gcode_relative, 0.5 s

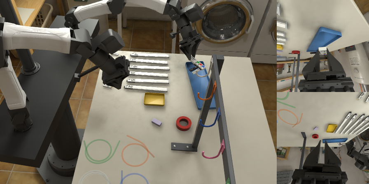R 410 -153 191, 53 17 -83, -16 98 10, 14. L 679 190 72, 50 -50 -71, 71 70 1, 23. Camera 605 -838 961, -11 65 -75, 99 17 0

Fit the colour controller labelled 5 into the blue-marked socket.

T2 G91 G1 X9.6 Y-0.7 Z-30.1 A-0.1 B-0.1 C0.1 S12.8
